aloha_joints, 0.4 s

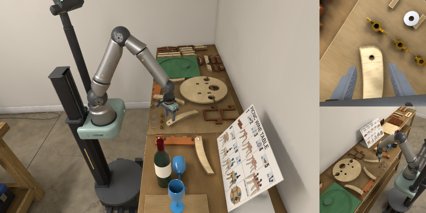R joints -24 27 -28 123 22 35 -62, 458 2 66, 0 0 -100, -68 73 0, 50. Torso joints 540. Base. Camera 501 -976 929, -8 78 -62, 100 4 -8
[-0.423, 0.470, -0.489, 2.143, 0.377, 0.614, -1.081, 0.46, 0.540, 0.000, 0.000, 0.000]

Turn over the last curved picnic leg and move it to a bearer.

[-0.380, 0.526, -0.442, 2.148, 0.424, 0.552, -1.115, 0.46, 0.540, 0.000, 0.000, 0.000]
